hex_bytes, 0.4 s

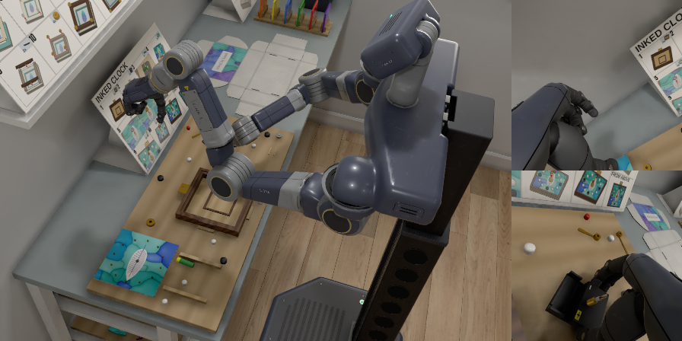R -17 1288 1232, 0 100 1, -35 -1 94, 53, tips 15 12 124, 24 80 125, 7 80 126, -10 40 61, -21 40 55. L -212 941 1024, 0 100 0, 95 0 -31, 41, tips 15 -9 124, 15 -85 126, 6 -43 75, -10 -40 66, -22 -39 60. Base. Camera 1330, 5 74 67, 100 -6 0

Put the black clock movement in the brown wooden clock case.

8077FC71C8047FE7E39A780080080080080080080080080080280A7D57F88027DB800800800800800800939800800800800800800800800800800800800800800800800800800
